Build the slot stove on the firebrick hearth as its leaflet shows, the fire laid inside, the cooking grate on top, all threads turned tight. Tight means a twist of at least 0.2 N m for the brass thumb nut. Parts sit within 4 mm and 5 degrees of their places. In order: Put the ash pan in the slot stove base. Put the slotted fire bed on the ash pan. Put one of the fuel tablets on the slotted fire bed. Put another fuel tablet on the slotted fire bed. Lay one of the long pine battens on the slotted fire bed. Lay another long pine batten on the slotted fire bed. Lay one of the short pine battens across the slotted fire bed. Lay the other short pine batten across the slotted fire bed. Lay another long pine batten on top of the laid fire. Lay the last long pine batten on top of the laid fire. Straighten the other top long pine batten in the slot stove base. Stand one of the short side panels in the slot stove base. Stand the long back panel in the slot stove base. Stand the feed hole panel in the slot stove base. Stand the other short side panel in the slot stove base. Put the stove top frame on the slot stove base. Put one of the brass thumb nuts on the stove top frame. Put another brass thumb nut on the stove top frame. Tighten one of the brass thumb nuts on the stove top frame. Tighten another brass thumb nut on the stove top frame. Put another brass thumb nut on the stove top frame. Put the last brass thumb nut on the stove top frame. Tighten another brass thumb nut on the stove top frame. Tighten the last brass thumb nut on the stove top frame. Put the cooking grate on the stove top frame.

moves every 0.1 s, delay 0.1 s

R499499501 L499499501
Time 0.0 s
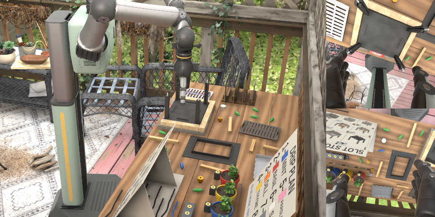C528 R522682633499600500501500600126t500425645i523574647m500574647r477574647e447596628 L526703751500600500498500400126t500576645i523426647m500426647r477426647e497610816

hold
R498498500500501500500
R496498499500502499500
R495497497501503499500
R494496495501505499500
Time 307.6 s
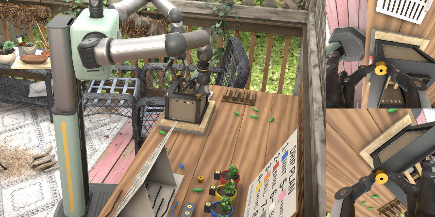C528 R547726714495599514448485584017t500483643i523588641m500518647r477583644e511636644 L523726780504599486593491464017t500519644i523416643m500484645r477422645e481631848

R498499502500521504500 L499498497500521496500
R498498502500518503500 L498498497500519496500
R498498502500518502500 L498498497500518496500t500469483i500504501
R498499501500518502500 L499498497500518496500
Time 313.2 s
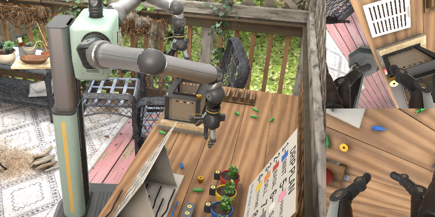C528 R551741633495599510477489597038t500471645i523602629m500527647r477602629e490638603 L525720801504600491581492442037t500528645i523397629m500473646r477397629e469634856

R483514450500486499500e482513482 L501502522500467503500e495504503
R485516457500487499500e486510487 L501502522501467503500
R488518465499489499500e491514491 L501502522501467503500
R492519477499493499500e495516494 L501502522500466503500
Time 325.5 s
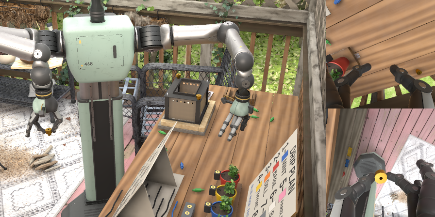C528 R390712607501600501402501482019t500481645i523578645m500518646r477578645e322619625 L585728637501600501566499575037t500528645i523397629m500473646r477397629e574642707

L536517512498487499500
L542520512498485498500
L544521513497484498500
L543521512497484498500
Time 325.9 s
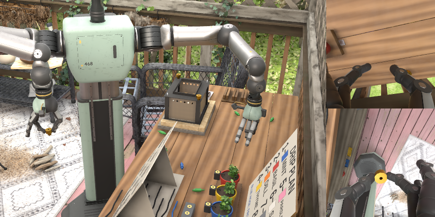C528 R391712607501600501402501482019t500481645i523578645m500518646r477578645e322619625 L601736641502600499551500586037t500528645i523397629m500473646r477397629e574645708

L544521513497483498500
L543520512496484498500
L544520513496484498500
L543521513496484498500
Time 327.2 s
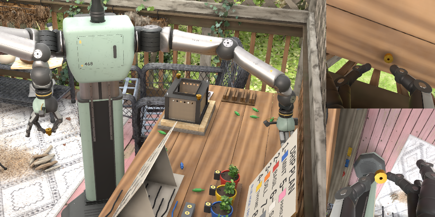C528 R390712607501600501402501482019t500481645i523578645m500518646r477578645e322619625 L640755652509599491504509600037t500528645i523397629m500473646r477397629e572656695

L499501502
L501511507
L503521511500499500500
L502525511
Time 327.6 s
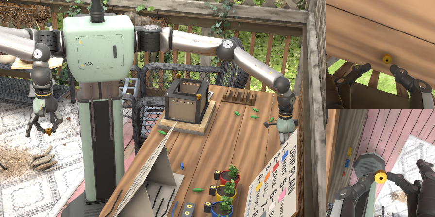C528 R390712607501600501402501482019t500481645i523578645m500518646r477578645e322619625 L641760654508599491503509600037t500528645i523397629m500473646r477397629e572660694

L501523508t500499500m500501500
L500517505t500498500m500503500
L499512502t500493499i500504503m500510498r500504503
L498506501t500499500i500501500m500501500r500500501
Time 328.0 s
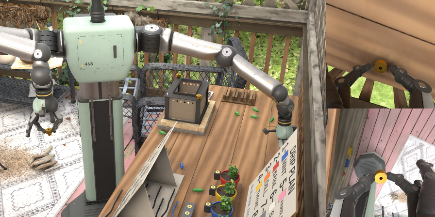C528 R391712607501600501402501482019t500481645i523578645m500518646r477578645e322619625 L642769656508599491503509600032t500526644i523398630m500476646r477398630e571665692

Li500499499m500498501r500499499
Lt500503501
hold
hold
hold
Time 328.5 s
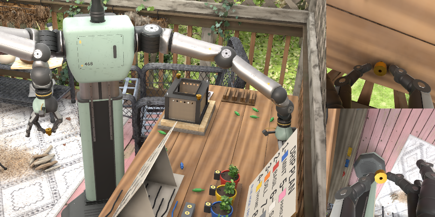C528 R391712607501600501402501482019t500481645i523578645m500518646r477578645e322619625 L641769656509599491503509600035t500527645i523397629m500475647r477397629e571666692

hold
L499497500
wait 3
Lt500496500m500504500
Lt500495500m500505500
L498499502501500500500t500495500m500505500
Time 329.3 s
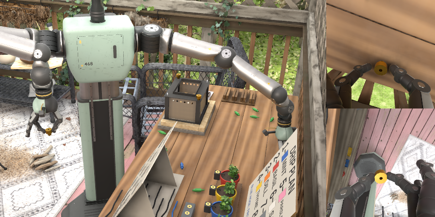C528 R391712607501600501402501482019t500481645i523578645m500518646r477578645e322619625 L642769656509599491503509600030t500525645i523397629m500477647r477397629e571666692

Lt500495500m500505500
Lt500496499i500501501m500506498r500500501
L498498500t500487496i500504504m500519493r500504503
Lt500481492i500506505m500527487r500506505
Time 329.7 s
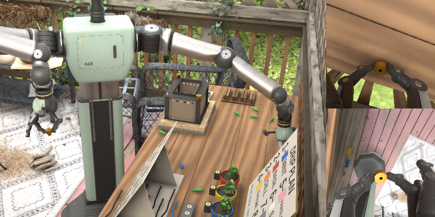C528 R391712607501600501402501482019t500481645i523578645m500518646r477578645e322619625 L642769656508599492503508600020t500521645i523398630m500482646r477397629e571666691

Li500506505r500509507
Li500506505m500524489r500506505
Lt500484494i500506505m500523490r500504503
L498495501i500507505
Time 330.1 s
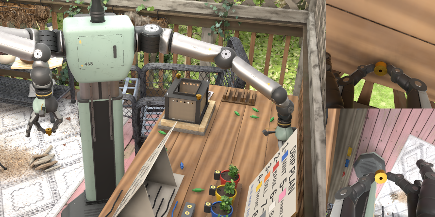C528 R391712607501600501402501482019t500481645i523578645m500518646r477578645e322619625 L642769656508599492503508600018t500519644i523404635m500483645r477409639e571666691

L498482501i500506505r500501501
L496467499
L483461492500502500500i500504502
L468463484501503501500i500502501m500522491
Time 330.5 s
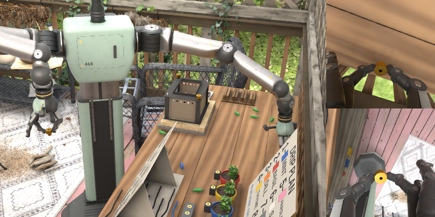C528 R391712607501600501402501482019t500481645i523578645m500518646r477578645e322619625 L639758654509599492504508600018t500519644i523412641m500483646r477411640e573657698

L459470479501503501500
L454476475501504501500t500485494
L452479474502504501500
L453480475502504501500t500486495m500521491
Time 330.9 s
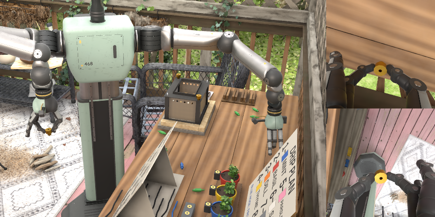C528 R390712607501600501402501482019t500481645i523578645m500518646r477578645e322619625 L620748644507599493510506599018t500519644i523416643m500483646r477411640e574652705

L453480474501504501500
L453480475501504501500t500487495m500520492e498491491
L453480476502503502500e498489485
L453479475502504502500
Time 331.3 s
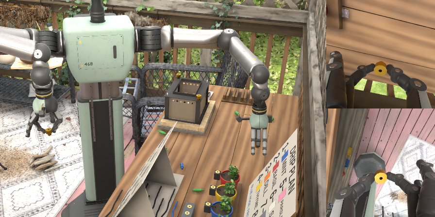C528 R391712607501600501402501482019t500481645i523578645m500518646r477578645e322619625 L603741634506600494515505599019t500519644i523416643m500483646r477411640e574649705

L453480474501504502500
L452480473501504501500e495488477
L452480474501504501500e493483474
L453479475501504501500e491480472
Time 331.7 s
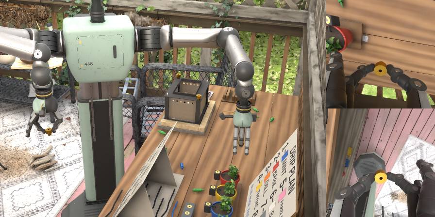C528 R391712607501600501402501482019t500481645i523578645m500518646r477578645e322619625 L580731620504600496521503598019t500519644i523416643m500483646r477411640e572643694

L453480476502504502500e488479468
L453480475502504502500e486478468
L454480475501504501500e483478467
L453479474501504501500e481479467
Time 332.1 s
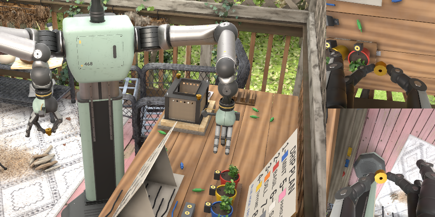C528 R390712607501600501402501482019t500481645i523578645m500518646r477578645e322619625 L563724611502600498526502596019t500519644i523416643m500483646r477411640e568636685

L454480475501504501500e478478467
L454480475501504501500e476480467
L457482477501503501500e476485469
L463484481501503501500e477486474
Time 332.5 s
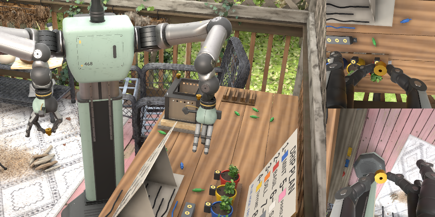C528 R390712607501600501402501482019t500481645i523578645m500518646r477578645e322619625 L543716599501600499532500595019t500519644i523416643m500483646r477411640e559627671

L471487485500503501500e479485480
L480491490e485489487
L490495497
L497497500500500501500
